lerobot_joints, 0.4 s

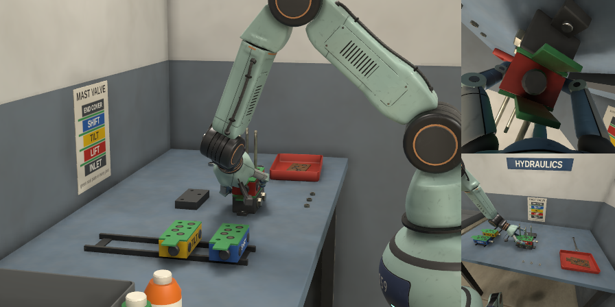R joints 27 31 119 -80 54 65, 269 -395 63, -31 -79 -53, 93 -37 2, 40, tips 0 -53 146, 7 13 140, -10 13 142. Torso joints 199. Base. Camera 583 1232 505, -17 -96 -22, -98 17 0
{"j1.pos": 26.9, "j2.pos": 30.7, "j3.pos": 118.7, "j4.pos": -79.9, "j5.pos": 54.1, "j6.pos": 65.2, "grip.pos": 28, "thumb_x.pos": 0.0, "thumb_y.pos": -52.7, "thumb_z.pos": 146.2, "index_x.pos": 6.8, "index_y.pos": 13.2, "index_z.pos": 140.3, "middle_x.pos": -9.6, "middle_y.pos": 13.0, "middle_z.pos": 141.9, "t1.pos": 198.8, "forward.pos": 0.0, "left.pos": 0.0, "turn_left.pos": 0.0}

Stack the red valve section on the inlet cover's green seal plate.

{"j1.pos": 27.0, "j2.pos": 31.5, "j3.pos": 118.9, "j4.pos": -80.9, "j5.pos": 53.8, "j6.pos": 66.9, "grip.pos": 31, "thumb_x.pos": 0.0, "thumb_y.pos": -56.1, "thumb_z.pos": 146.3, "index_x.pos": 9.3, "index_y.pos": 14.8, "index_z.pos": 140.9, "middle_x.pos": -12.6, "middle_y.pos": 14.9, "middle_z.pos": 141.8, "t1.pos": 198.8, "forward.pos": -0.1, "left.pos": 0.1, "turn_left.pos": 0.0}
